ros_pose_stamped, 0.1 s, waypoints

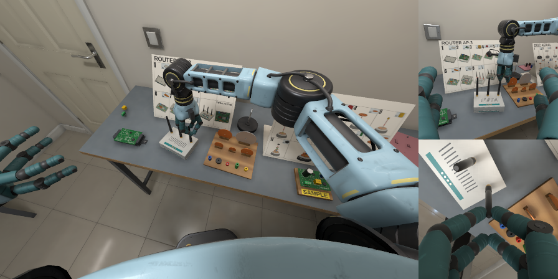R 506 10 999, -8 -4 -100, 38 -93 0, 3, tips 18 -9 132, 19 10 132, -19 6 131, -19 -6 131. L 339 303 1181, 71 -70 -7, -70 -71 7, 112, tips 19 66 131, 19 -66 131, -19 -66 131, -19 66 131. Base. Camera 124 -9 1456, 57 -8 -81, -14 -99 0
right_pose: {position: {x: 0.5061, y: 0.0097, z: 0.9988}, orientation: {x: 0.980, y: 0.193, z: -0.042, w: 0.010}}
right_gripper: {position: 0.0030}
right_thumb: {thumb_x: 0.0184, thumb_y: -0.0088, thumb_z: 0.1316}
right_index: {index_x: 0.0186, index_y: 0.0103, index_z: 0.1317}
right_middle: {middle_x: -0.0186, middle_y: 0.0065, middle_z: 0.1306}
right_ring: {ring_x: -0.0186, ring_y: -0.0064, ring_z: 0.1306}
left_pose: {position: {x: 0.3392, y: 0.3027, z: 1.1806}, orientation: {x: 0.686, y: -0.256, z: 0.620, w: 0.282}}
left_gripper: {position: 0.1117}
left_thumb: {thumb_x: 0.0186, thumb_y: 0.0661, thumb_z: 0.1310}
left_index: {index_x: 0.0186, index_y: -0.0661, index_z: 0.1310}
left_middle: {middle_x: -0.0186, middle_y: -0.0661, middle_z: 0.1310}
left_ring: {ring_x: -0.0186, ring_y: 0.0661, ring_z: 0.1310}
base: {forward: 0.0000, left: 0.0000, turn_left: 0.000}

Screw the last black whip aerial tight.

right_pose: {position: {x: 0.5049, y: 0.0224, z: 0.9988}, orientation: {x: 0.988, y: -0.149, z: -0.043, w: -0.004}}
right_gripper: {position: 0.0000}
right_thumb: {thumb_x: 0.0186, thumb_y: -0.0039, thumb_z: 0.1297}
right_index: {index_x: 0.0186, index_y: 0.0046, index_z: 0.1286}
right_middle: {middle_x: -0.0186, middle_y: 0.0020, middle_z: 0.1294}
right_ring: {ring_x: -0.0186, ring_y: -0.0021, ring_z: 0.1294}
left_pose: {position: {x: 0.3394, y: 0.3018, z: 1.1801}, orientation: {x: 0.684, y: -0.256, z: 0.622, w: 0.280}}
base: {forward: -0.0001, left: 0.0010, turn_left: 0.000}
